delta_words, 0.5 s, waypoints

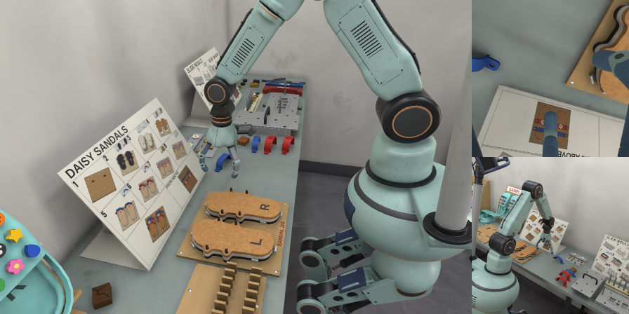R -45 516 751, 0 100 -2, -38 -2 -93, 117, tips 0 -89 143, 48 28 146, -48 28 146. Base. Camera 587, -1 54 84, 100 1 0

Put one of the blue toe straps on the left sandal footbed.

R down 7 away 134 tipaway 1 cw 4 open 1t500499500i500500500m500500500 B500500500
